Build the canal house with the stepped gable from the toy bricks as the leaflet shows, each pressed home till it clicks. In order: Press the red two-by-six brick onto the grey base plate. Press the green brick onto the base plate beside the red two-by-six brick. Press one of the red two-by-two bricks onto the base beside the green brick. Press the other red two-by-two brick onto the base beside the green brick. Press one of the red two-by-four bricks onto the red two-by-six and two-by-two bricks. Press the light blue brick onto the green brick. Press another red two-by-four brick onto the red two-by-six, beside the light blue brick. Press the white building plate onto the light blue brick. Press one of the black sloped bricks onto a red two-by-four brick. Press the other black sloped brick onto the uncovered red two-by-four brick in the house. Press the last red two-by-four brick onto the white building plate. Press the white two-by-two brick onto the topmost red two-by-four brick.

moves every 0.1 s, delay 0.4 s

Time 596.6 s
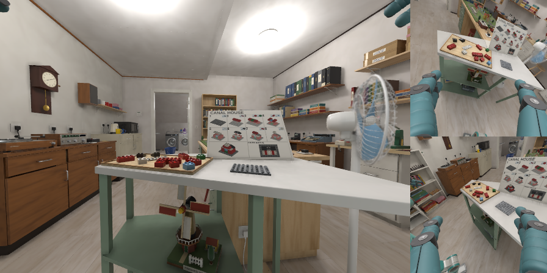C502 R551455284442543569579510561126t500425646i512574647m488574647e623493231 L417464295538551577591467477126t500575645i512426647m488426647e367501265 E527502

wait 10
R500497500e504493492 L500497499
R500489499e510479480 L499490498501500499500e500492500
R500480498501500500500e512466473 L498480496503500499500e500485500
R499474498e510459473 L497472494504500498500e499479500
R499472499501500500500e507459476 L496468493504500498500e498475500
R500475500e504464480 L496470493504500498500e499477499
R500478500e502468482 L496472492505500498500e499480499
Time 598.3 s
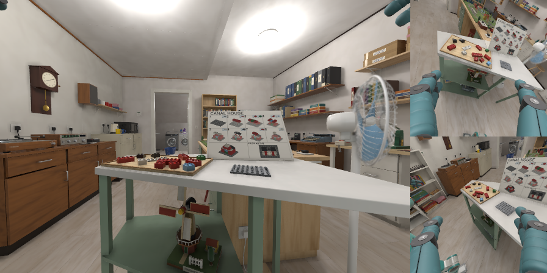C502 R551454284442543569579509561126t500425646i512574647m488574647e626487224 L416463294538550578591466477126t500575645i512426647m488426647e367500265 E527502

R500482500e500472483 L496474492505500497500e500483499
R501484501e499474482 L496475491505500497500e500484499
R501490502499500500500e499477480 L496481493504500498500e502488498
R501499502e499486484 L498491497e502495499
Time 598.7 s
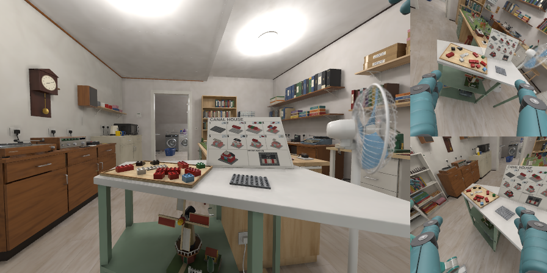C502 R550453282442542569579509561126t500425646i512574647m488574647e627481213 L414460290540544581590465475126t500575645i512426647m488426647e365500263 E527502

R501503502e500495491
Re501500498
hold
hold
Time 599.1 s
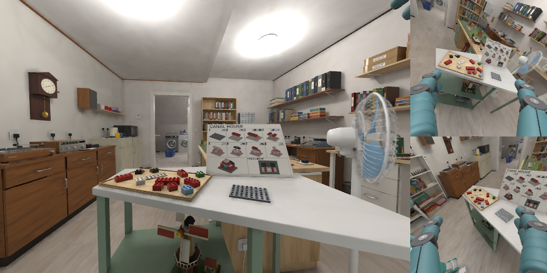C502 R549457281441543569579509561126t500425646i512574647m488574647e626481205 L412460286541537583589463472126t500575645i512426647m488426647e366505261 E527502

R500498499 L500499499
B500501500
B501503501
B502506502
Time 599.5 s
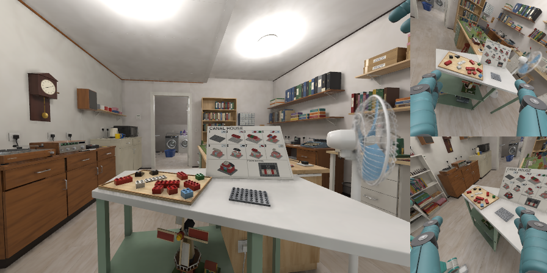C502 R550458282441543569579509561126t500425646i512574647m488574647e627481204 L412460286541537583589464472126t500575645i512426647m488426647e365506261 E527502

B503509503
B503511503
B504514503
B505516504
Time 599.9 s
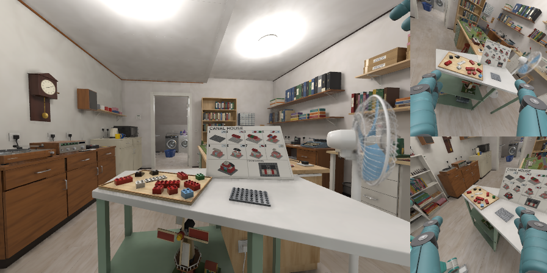C502 R550458281441543569579509561126t500425646i512574647m488574647e626481205 L412460286541537583589464472126t500575645i512426647m488426647e365506262 E527502

B506518505
B506520506
B506523506
B507525507
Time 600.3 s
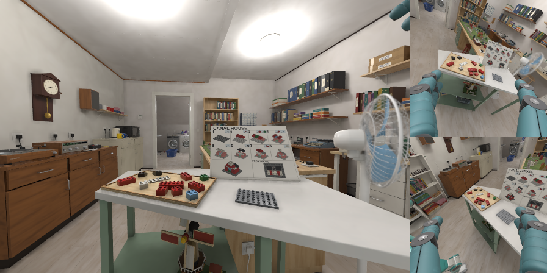C502 R550458281441543569579509561126t500425646i512574647m488574647e626481205 L412460286541537583589464472126t500575645i512426647m488426647e365506262 E527502

B508526508
B509528508
B509530508
B509532509
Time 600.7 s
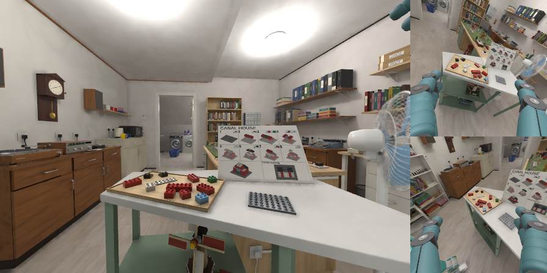C502 R550458281441543569579509561126t500425646i512574647m488574647e625481206 L412460286541537583589464472126t500575645i512426647m488426647e364506262 E527502

B510533509
B511535509
B511536510
B511537511
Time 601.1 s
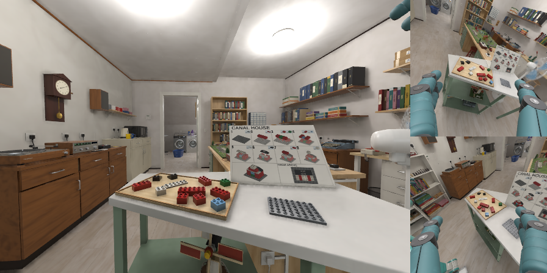C502 R550458281441543569579509561126t500425646i512574647m488574647e625481206 L412460286541537583589464472126t500575645i512426647m488426647e364505262 E527502

B511538511
B511539510
B511539511
B512540511
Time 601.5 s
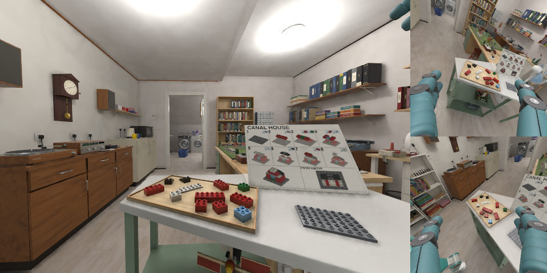C502 R550458281441543569579509561126t500425646i512574647m488574647e625481206 L412460286541537583589464472126t500575645i512426647m488426647e364505262 E527502

B512541511
B512541511
B512540511
B512540511
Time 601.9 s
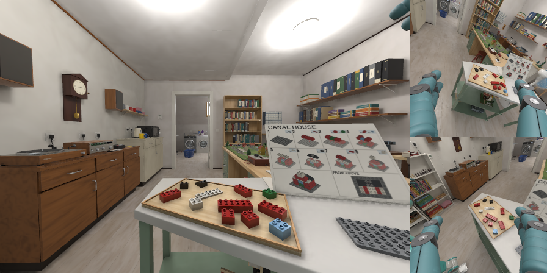C502 R550458281441543569579509561126t500425646i512574647m488574647e625481206 L412460286541537583589464472126t500575645i512426647m488426647e364505263 E527502

B512540511
B511540511
B511539511
B511538511
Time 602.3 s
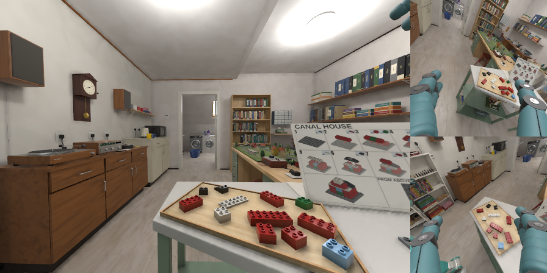C502 R550458281442543569579509561126t500425646i512574647m488574647e625481206 L412460286541537583589463472126t500575645i512426647m488426647e364505262 E527502

B511537511
B511537510
B511536510
B510534509
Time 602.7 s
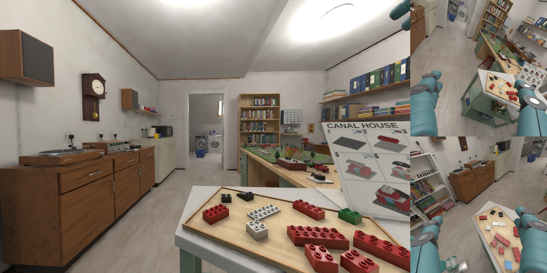C502 R550458281442543569579509561126t500425646i512574647m488574647e625481206 L412460286541537583589463472126t500575645i512426647m488426647e364505262 E527502

B510532509
B509531509
B509529508
B508527507
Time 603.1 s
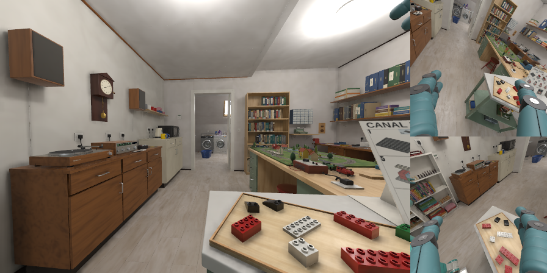C502 R550458281442543569579509561126t500425646i512574647m488574647e625481206 L412460286541537583589463472126t500575645i512426647m488426647e364505262 E527502

B507526507
B507524507
B507521506
B506519505
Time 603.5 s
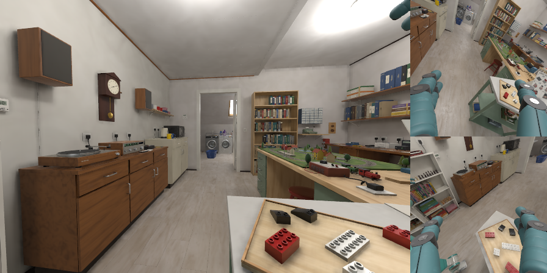C502 R550458281442543569579509561126t500425646i512574647m488574647e626481205 L412460286541537583589463472126t500575645i512426647m488426647e364505262 E527502

B505517505
B504515504
B504512503
B503510503
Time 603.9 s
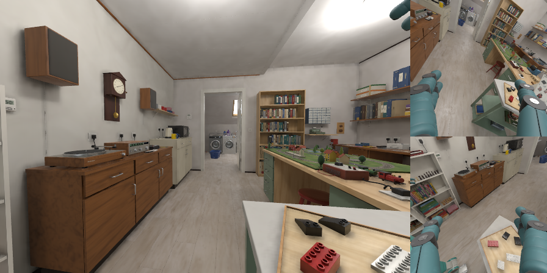C502 R550458281442543569579509561126t500425646i512574647m488574647e626481205 L412460286541537583589463472126t500575645i512426647m488426647e365505262 E527502

B502507502
B501505501
hold
hold
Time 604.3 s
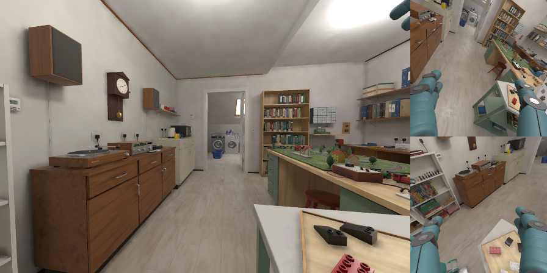C502 R550458281442543569579509561126t500425646i512574647m488574647e627481204 L412460286541537583589463472126t500575645i512426647m488426647e365505262 E527502

hold
E497501
E480505
E453511
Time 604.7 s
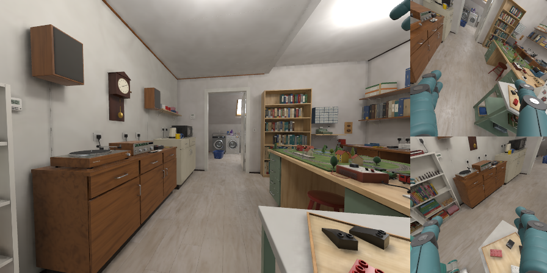C502 R550458281442543569579509561126t500425646i512574647m488574647e627481204 L412460286541537583589463472126t500575645i512426647m488426647e366505261 E527502

E420519
E389526
E365531
E351535
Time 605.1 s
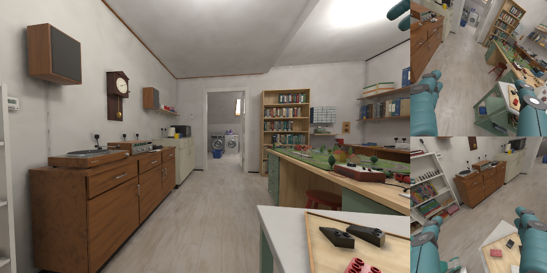C502 R547458283439543566576509564126t500425646i512574647m488574647e628481209 L409460282538537585590463476126t500575645i512426647m488426647e364505256 E525503

E348535
E357534
E377529
E405522
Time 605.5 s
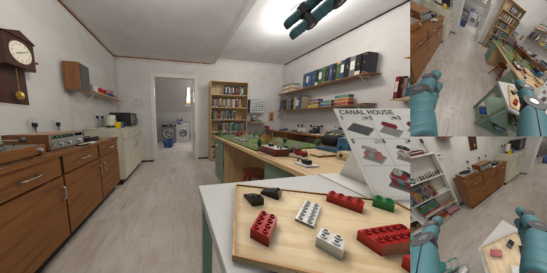C509 R516455299415543531538509592126t500425646i512574647m488574647e621478270 L394457236495537593591463520126t500575645i512426647m488426647e365503191 E498509

E441514
hold
hold
hold
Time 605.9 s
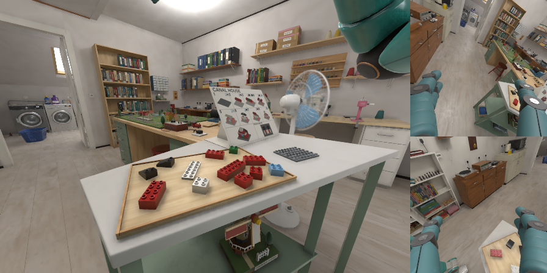C517 R471452297412543478480509598126t500425646i512574647m488574647e575475332 L406454175443537574564463568126t500575645i512426647m488426647e408499123 E464517

hold
hold
hold
R507506511504500497500t500502500i500498500m500498500
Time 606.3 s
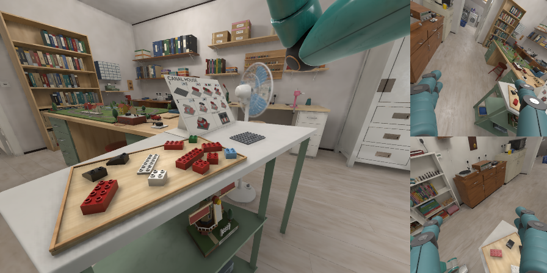C519 R461451292417543465466509594126t500425646i512574647m488574647e559474342 L415453162433537565553463576126t500575645i512426647m488426647e424498111 E455519

R514512522509500493500t500511500i500489500m500489500
R516514526514499488500t500512500i500488500m500488500
R515513523517499485500t500510499i500489499m500489499
R513513520519498484500t500507499i500490499m500490499
R512513519519497484500t500506500i500489500m500489500
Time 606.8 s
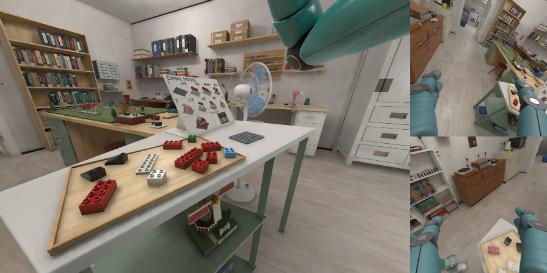C519 R464454297419549468466505594124t500429646i512570647m488570647e562474342 L415453162433537564553463576126t500575645i512426647m488426647e424498110 E455519

R511513518519497484500t500506500i500488500m500488500
R510514518519497483500t500506500i500488498m500488498
R510515517519496483500t500508500i500488494m500488494
R510516516519495483500t500508500i500487487m500487487
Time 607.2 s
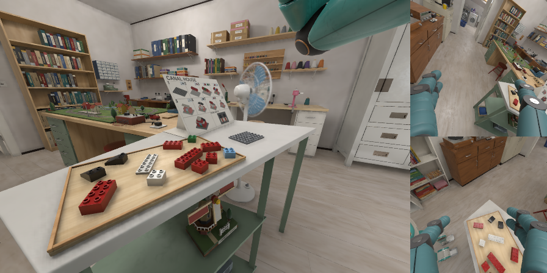C519 R471460306434573482462488592097t500441645i512555646m488555646e563464342 L415453162433537564553463576126t500575645i512426647m488426647e424498110 E455519

R510519517518494484500t500509499i500488486m500488486e491485499
R510521518518493484500t500509495i500489490m500489490e500482498
R512526519517492485500t500509492i500490496m500490496e506485497
R514531521516490487500t500510488i500492499m500492499
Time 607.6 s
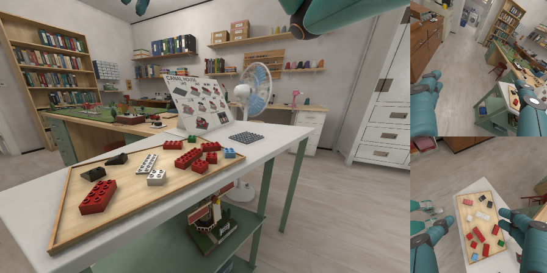C519 R476467314455589501451474583071t500450646i512538640m488538640e557456342 L415453162433537564553463576126t500575645i512426647m488426647e424498110 E455519

R515538523513488490500t500512488
R515544524508487491500t500510492
R513547523501487490500t500507496
R511548520494488488500t500505499
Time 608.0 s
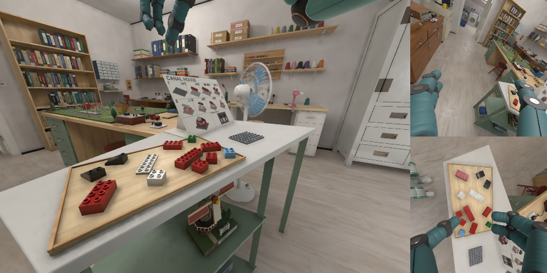C519 R481478323474594520435467568046t500462637i512525631m488525631e559452341 L415453162433537564553463576126t500575645i512426647m488426647e425499111 E455519

R508550517490491487500t500495503
R506551514488493488500t500503500
R505550510489496490500
R503547507492498493500
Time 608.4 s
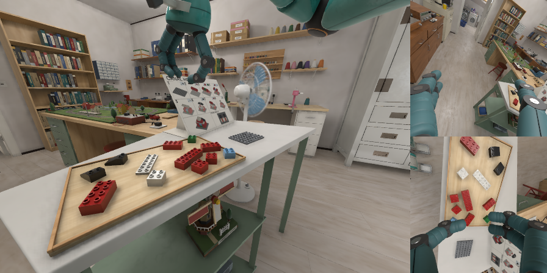C519 R487498333485597518419477553033t500473629i512523631m488523631e567458340 L415453162433537564553463576126t500575645i512426647m488426647e424499111 E455519

R502540504495499496500
R501533502t500501500
R500519501
hold
